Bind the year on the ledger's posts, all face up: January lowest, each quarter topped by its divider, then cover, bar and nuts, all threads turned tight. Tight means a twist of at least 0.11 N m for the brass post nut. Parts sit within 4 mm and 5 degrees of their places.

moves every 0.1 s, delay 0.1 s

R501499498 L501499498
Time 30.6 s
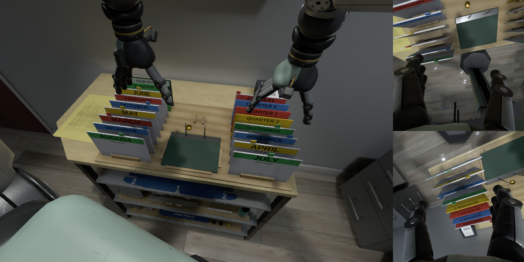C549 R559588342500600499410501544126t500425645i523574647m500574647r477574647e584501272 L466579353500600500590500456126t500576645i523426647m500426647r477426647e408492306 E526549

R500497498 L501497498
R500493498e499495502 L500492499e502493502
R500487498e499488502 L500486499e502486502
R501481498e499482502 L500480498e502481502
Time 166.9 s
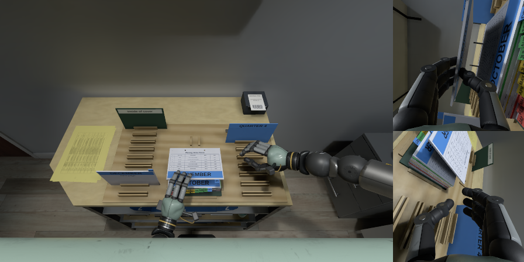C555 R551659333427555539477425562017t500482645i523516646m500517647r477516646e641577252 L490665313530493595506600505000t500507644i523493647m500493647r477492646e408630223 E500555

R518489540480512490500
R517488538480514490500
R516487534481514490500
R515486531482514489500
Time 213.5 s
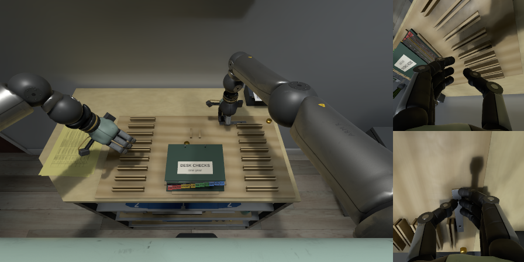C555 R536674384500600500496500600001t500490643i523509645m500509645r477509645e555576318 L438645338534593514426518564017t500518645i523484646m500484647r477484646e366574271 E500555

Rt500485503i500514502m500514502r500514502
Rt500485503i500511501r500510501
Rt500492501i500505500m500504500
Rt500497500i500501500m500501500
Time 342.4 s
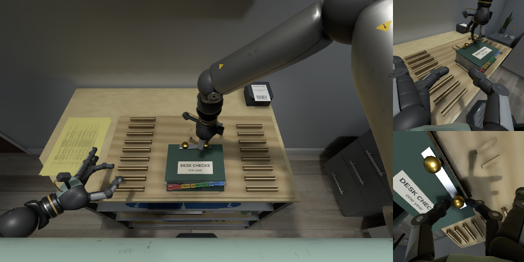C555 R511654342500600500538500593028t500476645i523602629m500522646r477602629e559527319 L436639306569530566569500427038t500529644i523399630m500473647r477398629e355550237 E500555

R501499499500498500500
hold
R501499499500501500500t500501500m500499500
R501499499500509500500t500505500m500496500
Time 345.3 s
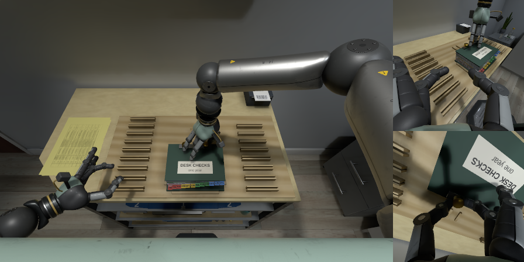C555 R511654342500600499416500446018t500481645i523578645m500517646r477580644e575554321 L436639306569530566569500427038t500529644i523399630m500473647r477398629e355550237 E500555

R501499499501494500500t500499500m500500501r500503499
R501499499500483500500m500501500
R501499499500472500500e496491501
R501500499500459500500t500499500m500501500
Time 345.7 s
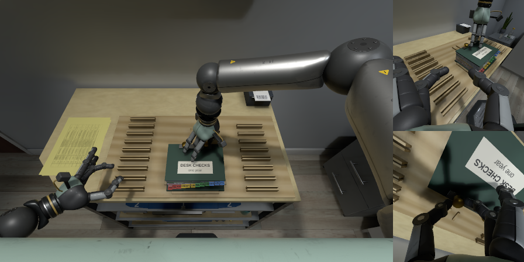C555 R511654342500600500423500436022t500479645i523578645m500519647r477581644e575553321 L436639306569530566569500427038t500529644i523399630m500473647r477398629e355550238 E500555

R501499498500448500500t500498500m500502500
R502499498500444500500t500497500e495483501
R502499498501443500500m500501499
R501499499501442500500t500499500i500505498m500501500r500504498
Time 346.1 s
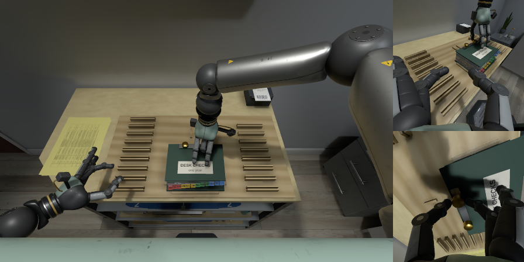C555 R511654341500600499484500401026t500477645i523578645m500520647r477581644e573547321 L436639306569530566569500427038t500529644i523399630m500473647r477398629e355550237 E500555

R501499499500442500500i500514492m500501500r500512492
R502499500500442500500i500516490r500513492
R502500499500442500500i500515490m500501500r500513491e489483499
R501499499500443500500i500512492m500501500r500510493
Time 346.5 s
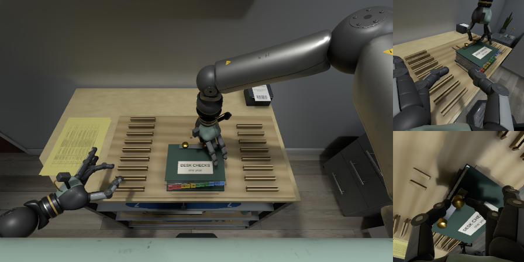C555 R512654342500600500566500425027t500476645i523589639m500521646r477591638e570541321 L436639306569530566569500427038t500529644i523399630m500473647r477398629e355550237 E500555

R501499500500442500500r500507494
R501499500501443500500i500504496r500504496
R501499499501442500500i500502498
R501499499500442500500i500502498r500502498e491492499
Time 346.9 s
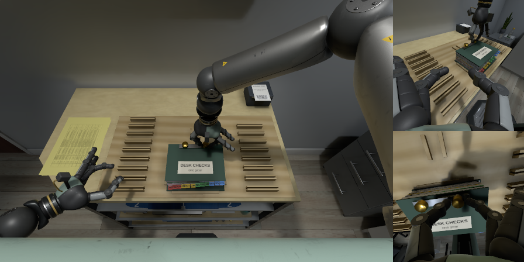C555 R512654342500600500600500502028t500476645i523601631m500522646r477599632e565533321 L436639306569530566569500427038t500529644i523399630m500473647r477398629e356550237 E500555

R501499500500443500500r500502498
R500500500500442500500
R500499499500445500500
R501499498500465500500r500502498
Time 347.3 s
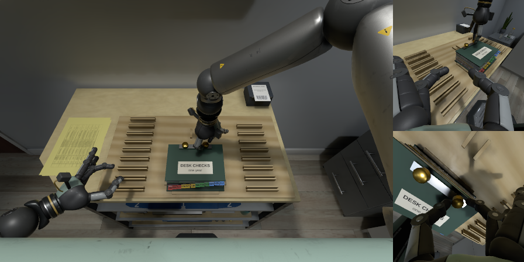C555 R512655342500600500562500578028t500476645i523602629m500522646r477597634e560529320 L436640306569530565569500427038t500529644i523399630m500473647r477398629e355551237 E500555

R501499499500487500500
Rr500503497
hold
R502500499500501501500t500501500m500499500r500508493
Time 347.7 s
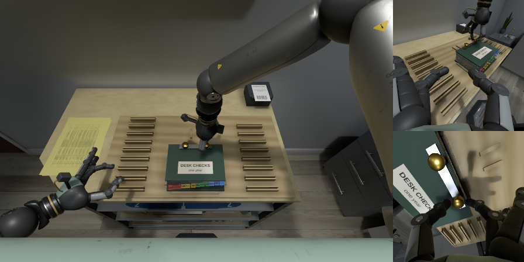C555 R512655342500600500534500594028t500476645i523602629m500522646r477595636e558527319 L436640306569530565569500427038t500529644i523399630m500473647r477398629e356551238 E500555

R501499499500509501500t500505500m500495500
R501499498500520500500r500507494e513515504
R501499498500534500500t500505500m500495500
R502500499500546500500t500502499m500496499
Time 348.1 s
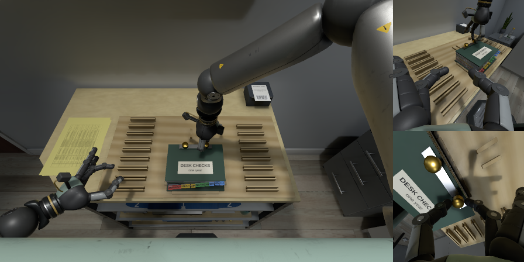C555 R512655342500600500548500588023t500478645i523602629m500519647r477599632e561529320 L436639306569530566569500427038t500529644i523399630m500473647r477398629e356551238 E500555

R502500499500552500500t500508497i500496503m500486495r500499500
R502499499500552500500t500514494i500494505m500478490r500496503
R501499499500553500500t500516493i500494505m500476489r500493505
R501499499500554500500t500518493i500494505m500476489r500495504
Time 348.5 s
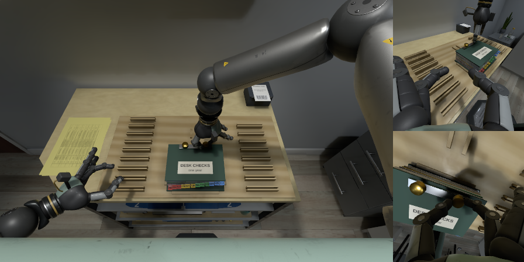C555 R512655342500600500594500533019t500480645i523599632m500517646r477597634e567536321 L436639306569530565569500427038t500529644i523399630m500473647r477398629e355550237 E500555

R501499498500553500500i500494505r500497502
R501499498500552500500i500493504r500499501
R501499498500553500500i500493504r500499501e506513501
R501499498500553500500i500493504r500498501
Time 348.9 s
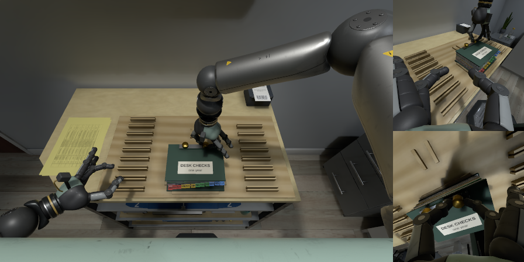C555 R512655341500600500589500454019t500480644i523592638m500517646r477590639e572544321 L436639306569530565569500427038t500529644i523399630m500473647r477398629e356550237 E500555

R501499498500553500500i500493504r500498501e502509500
R501499498500553501500
R501499498500553501500i500494503
R501499498499553500500i500494503e501510500
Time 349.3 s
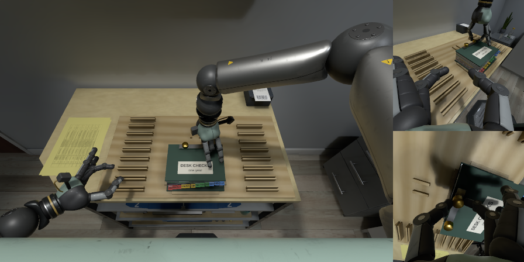C555 R512655341500600500529500404019t500480644i523583642m500517646r477585643e574548321 L436639305569530565569500427038t500529644i523399630m500473647r477398629e356550237 E500555

R501499499499554500500
R500499499500552500500
R501499499500553500500e501511500
R501499499500550500500e499503500
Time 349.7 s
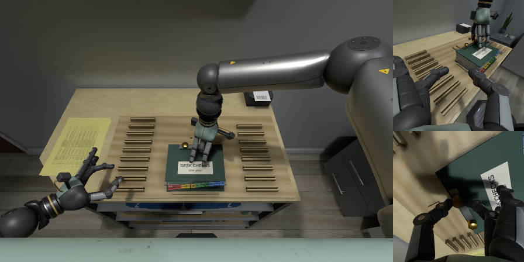C555 R511655341500600500451500413018t500480644i523578645m500517646r477584643e575554321 L436640306569530565569500427038t500529644i523399630m500473647r477398629e356551237 E500555

R500498499500532500500e496497501
R500499499500512500500
hold
hold
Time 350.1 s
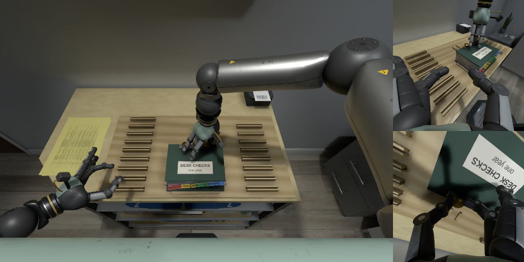C555 R511655341500600500416500446018t500480644i523578645m500517646r477584643e575554321 L436639306569530566569500427038t500529644i523399630m500473647r477398629e355550237 E500555

R501499499500497500500t500509497m500486495r500503498
R501499499500493500500t500501500m500499500r500501500
R501499499501483500500t500499500m500501500
R501499498501471500500
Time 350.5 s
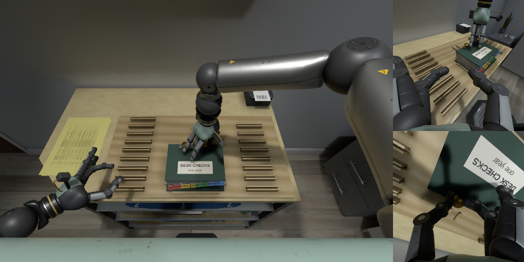C555 R511654341500600499418500442020t500480645i523578645m500518646r477584643e575553321 L436639306569530566569500427038t500529644i523399630m500473647r477398629e355550237 E500555

R501499498500458500500t500499500
R501499499500447500500m500500499r500499501e494485501
R501499499500443500500t500498500i500505498m500503500r500503498
R502499499500442500500t500498499m500503500
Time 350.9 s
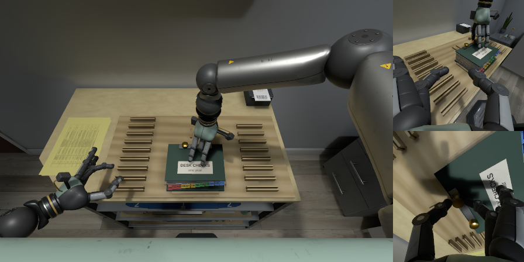C555 R511654341500600500466500406023t500478645i523578645m500519646r477585643e574549321 L436639306569530565569500427038t500529644i523399630m500473647r477398629e355550237 E500555

R502499499500441500500
R501499499500442500500t500499500i500505497r500506496e491483500
R501499499500443500500i500512493r500512492
R501499499500443500500i500513491r500511493
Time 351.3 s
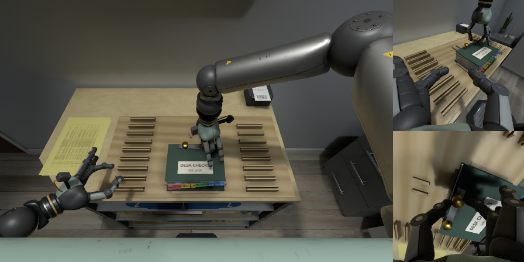C555 R512655341500600500551499414028t500476644i523583643m500522646r477584643e571542321 L436639306569530566569500427038t500529644i523399630m500473647r477398629e355550237 E500555

R501500500501443501500i500513491r500513490
R501499500501442501500i500509493e488483498
R502499499500442500500i500506495m500501500r500507494
R501499499500442500500i500503497r500505496
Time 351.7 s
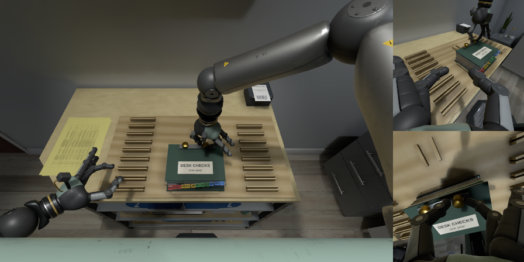C555 R512655342500600500599500483028t500476645i523600632m500522646r477598633e566535321 L436639306569530565569500427038t500529644i523399630m500473647r477398629e355550237 E500555

R500499499501442500500i500504496e492494499
R501499500501443500500i500504496
R501500500500442500500
R501499500500446500500
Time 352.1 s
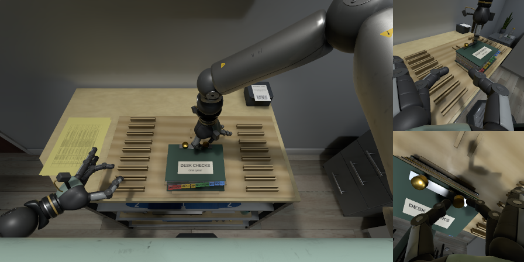C555 R512655342500600500576500565029t500476645i523599632m500523646r477602629e562530320 L436639306569530565569500427038t500529644i523399630m500473647r477398629e356550238 E500555

R500499499500467500500
R501499499500488500500
hold
hold
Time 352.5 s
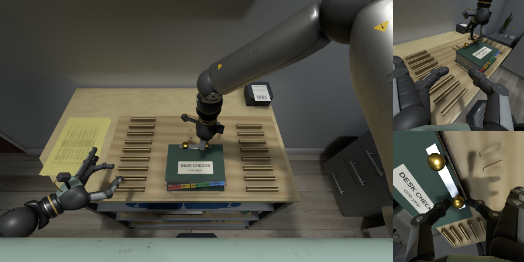C555 R512655342500600499534500594029t500476645i523599632m500523646r477602630e558527319 L436639306569530566569500427038t500529644i523399630m500473647r477398629e356550238 E500555

R501499498500510500500t500501500m500499500
R501499498500522500500t500505500m500496500e511512503
R502499498500536500500e518520505
R502500499500547500500t500505500m500496500
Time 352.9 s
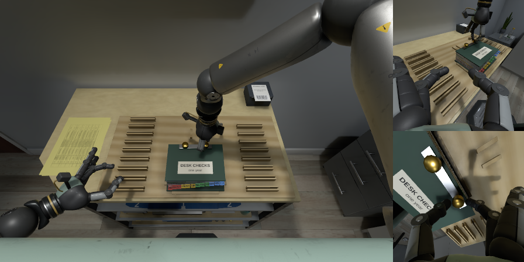C555 R512654342500600499548500588027t500477645i523599633m500522646r477602630e561529320 L436639306569530566569500427038t500529644i523399630m500473647r477398629e356550237 E500555

R502500500500551500500t500499500m500496500
R502500499500553500500t500504499i500503497m500495499
R501499499501554500500t500510496i500501499m500486495r500498502
R501499499500554500500t500518493i500498502m500479490r500495505
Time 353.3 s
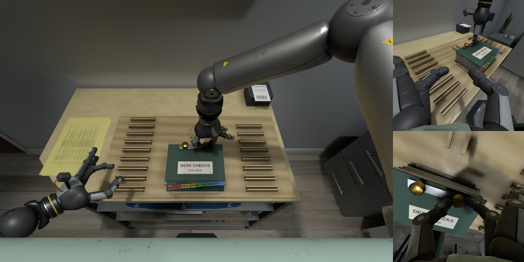C555 R512655342500600499595500532022t500478645i523599633m500518647r477602630e567537321 L436639306569530566569500427038t500529644i523399630m500473647r477398629e355551238 E500555

R501499499500553500500t500518493i500496503m500478490r500492507
R501499499500552500500t500518493i500495504m500477490e507513501
R501499499500553500500i500495504r500494505
R501499499500553500500i500495504r500494504
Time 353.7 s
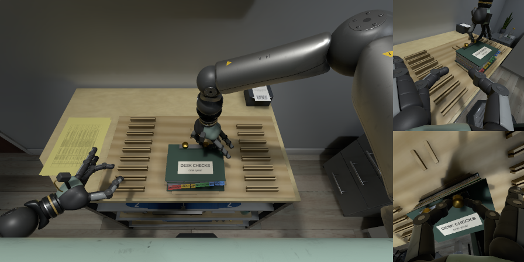C555 R512655341500600500588500453019t500480645i523594636m500517646r477595636e572544321 L436640306569530566569500427038t500529644i523399630m500473647r477398629e356551238 E500555

R501499499500554500500e502509500
R501499499500553500500
R501499498500553500500
R501499498500553501500e504511500 Le500501500
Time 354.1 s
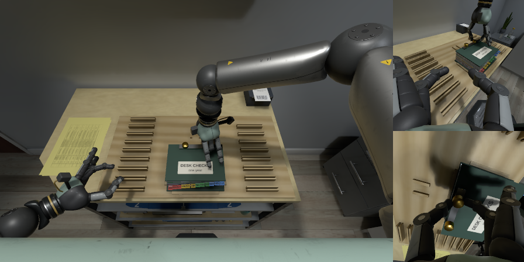C555 R512655341500600500527500404019t500481645i523588641m500517646r477585642e573549321 L436640306569530565569500427038t500529644i523399630m500473647r477398629e356551237 E500555

R501499499500552501500
R501499499500553500500
R501499499500553500500e500510500
R501499499500549500500e497501501
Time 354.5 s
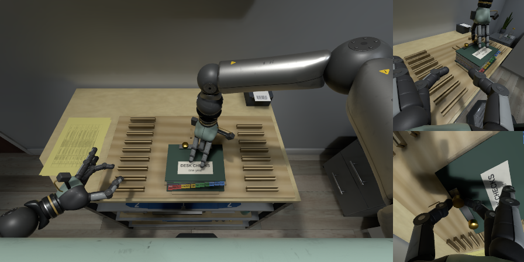C555 R511655341500600500450500414018t500481644i523587641m500517646r477584643e575554321 L436640306569530565569500427038t500529644i523399630m500473647r477398629e355551237 E500555

R501499499500531500500
R501499498500511500500
hold
hold
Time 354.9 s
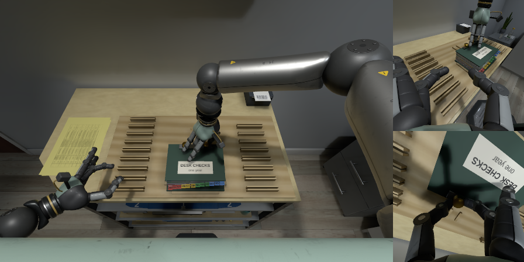C555 R511655341500600500416500447018t500481644i523587641m500517646r477584643e576554321 L436639306569530565569500427038t500529644i523399630m500473647r477398629e356550237 E500555

R501499499500497500500t500513495i500501499m500482492r500503498
R501499499500492500500t500504499i500501500m500494498r500501499
R501499498500482500500t500499500m500500501r500501500
R501499498500471500500i500501499m500501500e495489501
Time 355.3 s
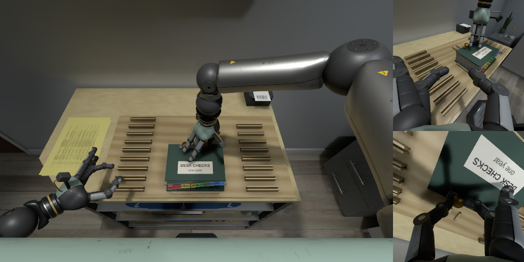C555 R511655342500600500418500442019t500481645i523586642m500518646r477583643e575554321 L436639306569530566569500427038t500529644i523399630m500473647r477398629e356550237 E500555

R501499499500458500500t500499500
R500499499500447500500i500499501m500500499
R501499499500443500500t500498500i500502499m500503500r500504498
R501499499501443501500t500498500i500503498m500503500r500503498
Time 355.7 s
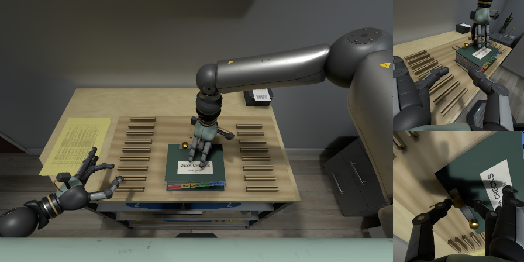C555 R511655341501600499467500406023t500478645i523587641m500519646r477585643e573549322 L436639306569530566569500427038t500529644i523399630m500473647r477398629e355550237 E500555

R502499499501442501500t500498499m500502500e494484500
R502499499500442500500t500499500i500505496r500506496
R501499499500442500500i500509494r500512491
R501500499501443500500i500508494r500510493
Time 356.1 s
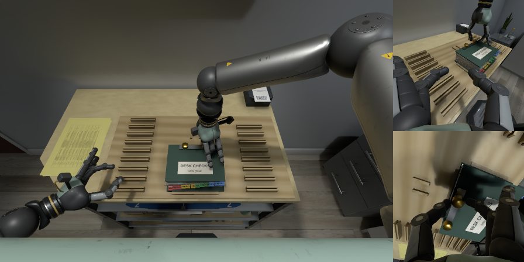C555 R512656341500600500551500414027t500476645i523588641m500522646r477586642e571543322 L436640306569530566569500427038t500529644i523399630m500473647r477398629e355551238 E500555

R501499500501442500500i500513490m500501500r500511491e488482498
R501499500500442500500i500510492
R501498499500442500500r500507494
R501498499500442500500r500507494
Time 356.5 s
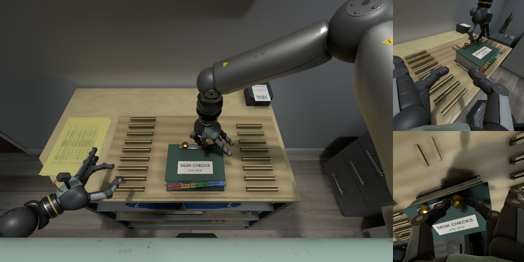C555 R512655342500600500599500484028t500476645i523598633m500522646r477596634e566535321 L436639306569530565569500427038t500529644i523399630m500473647r477398629e355550237 E500555

R501500500500443500500i500502498e492493499
R501500500501443500500
R501500499501443500500r500501499
R501499499500446500500i500502498
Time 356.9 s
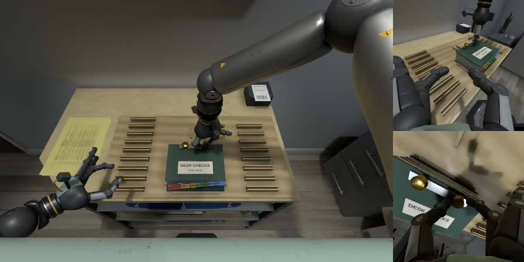C555 R512655342500600500576500565029t500476645i523601631m500523646r477603629e562530320 L436639306569530566569500427038t500529644i523399630m500473647r477398629e355550237 E500555

R500499499500467500500i500503497
hold
hold
hold
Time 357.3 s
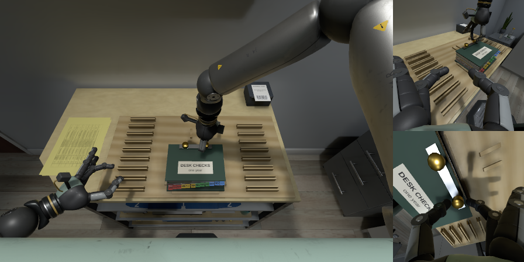C555 R512655342500600500533500594029t500476645i523600631m500523646r477602629e558526319 L436639306569530566569500427038t500529644i523399630m500473647r477398629e356550237 E500555

R501499499500510500500t500504500i500502498m500497500
R501499499500521500500t500505500m500495500e512514504
R501499499500536501500t500505500
R502499499500548501500t500499500m500495500
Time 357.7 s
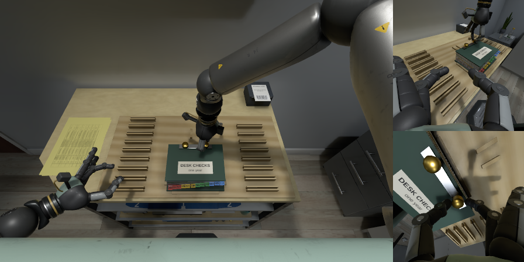C555 R512655342500600500547500588024t500478645i523600632m500520646r477602629e560529320 L436639306569530566569500427038t500529644i523399630m500473647r477398629e356550237 E500555

R502499499500552500500t500504499m500495499
R502500499500552500500t500511496i500500499m500486495r500497503
R501500499500554500500t500518493i500497503m500479490r500494505
R501499499500554500500t500518492i500495504m500477489r500494505
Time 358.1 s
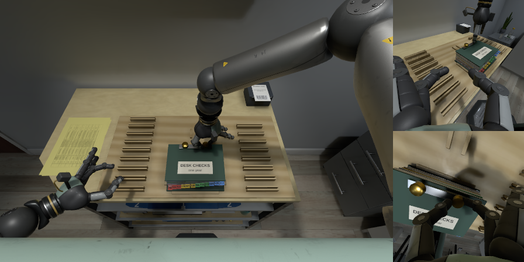C555 R512655342500600500595500532020t500479645i523599632m500517646r477602630e567536321 L436639306569530565569500427038t500529644i523399630m500473647r477398629e355550237 E500555

R501499499500553500500t500518493i500494504m500476489r500494505
R501499499500553501500i500495504r500494505
R501499498500553501500i500494504r500493505
R501499498500553500500i500494504
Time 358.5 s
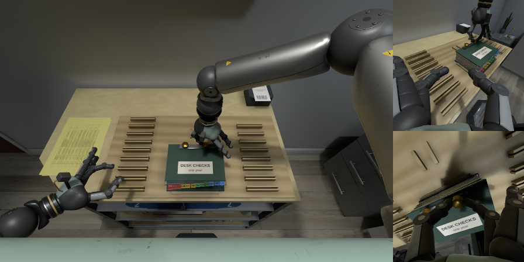C555 R512655342500600500588500453018t500480644i523592638m500517646r477595636e572543321 L436639306569530565569500427038t500529644i523399630m500473647r477398629e356550237 E500555

R501499499499552500500e500507500
R500499499499553500500i500497502r500496502
R500499499500553500500
R500499499500553500500r500495503
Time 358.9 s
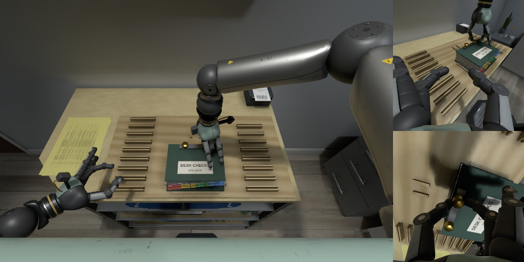C555 R512655341500600499527499404018t500481645i523587641m500517646r477588640e573548321 L436639306569530565569500427038t500529644i523399630m500473647r477398629e356550237 E500555

R500499499500553500500r500495503e504512498
R500499499500553500500
R500499499500553500500e500508500
R500499500500549500500e498499500
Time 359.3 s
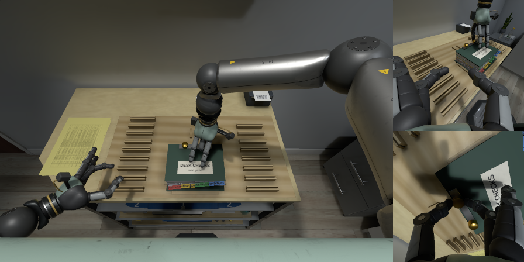C555 R511655341500600499450500414018t500481645i523586642m500517646r477583643e575554321 L436639306569530565569500427038t500529644i523399630m500473647r477398629e355550237 E500555

R500499500500531500500
hold
hold
hold
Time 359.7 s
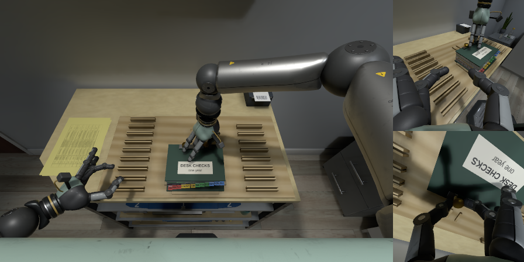C555 R511655342501600499415500447018t500481644i523586642m500517646r477582644e575555321 L436640306569530566569500427038t500529644i523399630m500473647r477398629e355551238 E500555

R501499499501497501500t500509497m500487495
R501499499501492501500t500499500m500499500
R501499499500482500500m500501500
R501499499500471500500
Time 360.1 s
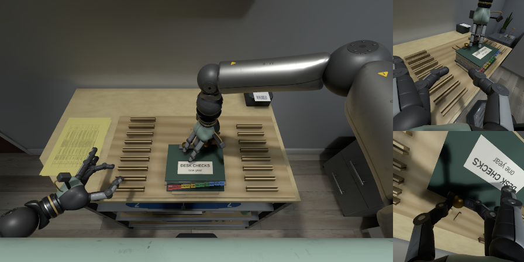C555 R511655342500600500418500442020t500480645i523586642m500518646r477582644e576555321 L436640306569530565569500427038t500529644i523399630m500473647r477398629e355551238 E500555

R501499499500457500500t500499500e494486501
R501499498501447500500m500500499
R502499498501443500500t500497500m500502500
R502499499500443500500m500502500
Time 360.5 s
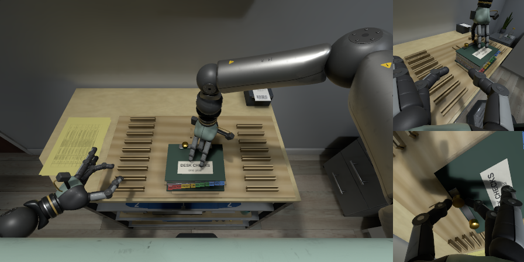C555 R511655341500600500466500406023t500478645i523586642m500519646r477582644e574549321 L436639306569530565569500427038t500529644i523399630m500473647r477398629e356550237 E500555

R502499499500442500500i500501499r500501499
R501499499501443500500i500509494m500502500r500511493e490482500
R501499499501442500500i500510493r500513492
R501499499500443500500i500509493r500513491
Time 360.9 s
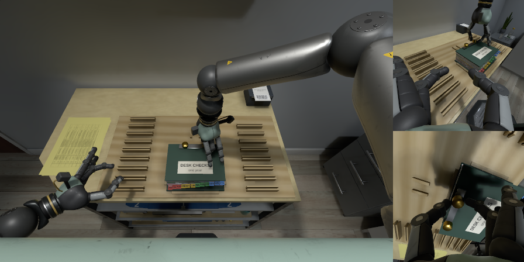C555 R512655341500600500550500413028t500476645i523588641m500521646r477585642e571542321 L436639306569530566569500427038t500529644i523399630m500473647r477398629e355550237 E500555

R501500499500442500500i500505496r500511492
R501499500501442500500i500506496r500508493
R501499500501443500500
R501499500500442500500i500505496
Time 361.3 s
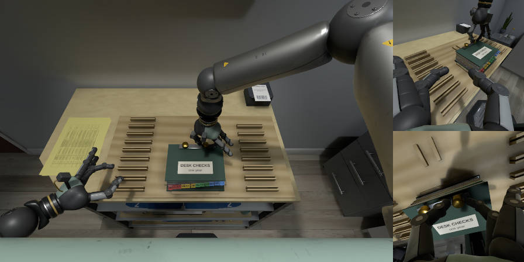C555 R512655342500600500598500483029t500476645i523596635m500522646r477600632e567536321 L436639306569530565569500427038t500529644i523399630m500473647r477398629e355550237 E500555

R501499499500442500500i500505495r500502499e490490498
R501499499500443500500
R500499499500443500500
R500499500501447500500
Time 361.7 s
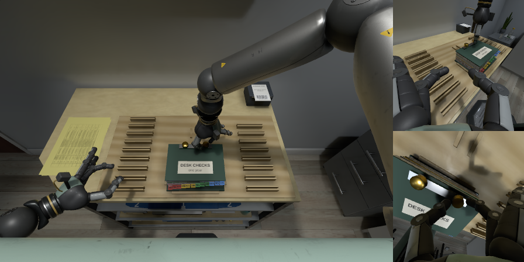C555 R512655342500600499576500565029t500476645i523600632m500522646r477603629e562530320 L436639306569530565569500427038t500529644i523399630m500473647r477398629e355550237 E500555

R501499499501466500500i500502498
R501499499500488500500
Ri500505496
hold
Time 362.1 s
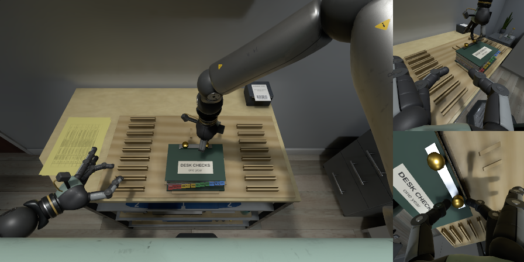C555 R512654342500600500534500594029t500476645i523597634m500522646r477603629e558526319 L436639306569530566569500427038t500529644i523399630m500473647r477398629e356550237 E500555

Rt500502500m500499500
R501499499500502500500t500505500m500496500
R501499498500504500500
R502499499500505501500t500501500m500496500
